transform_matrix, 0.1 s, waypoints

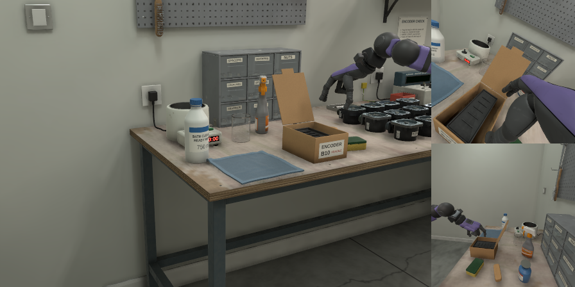R 463 475 979, 6 24 -97, 99 11 9, 85, tips 15 -2 122, 24 97 121, 6 98 123, -9 32 79, -18 32 71. Base. Camera -644 1458 1262, 86 -43 -29, -45 -90 0
matrix: -0.128 0.990 0.059 0.463 0.964 0.110 0.243 0.475 0.234 0.088 -0.968 0.979; gripper: 0.085; thumb: 0.015 -0.002 0.122; index: 0.024 0.097 0.121; middle: 0.006 0.098 0.123; ring: -0.009 0.032 0.079; little: -0.018 0.032 0.071
base: 0.000 0.000 0.000

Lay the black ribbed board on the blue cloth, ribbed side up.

matrix: -0.288 0.955 0.068 0.463 0.940 0.269 0.209 0.482 0.181 0.124 -0.976 0.975; gripper: 0.084; thumb: 0.015 -0.003 0.122; ring: -0.009 0.031 0.079
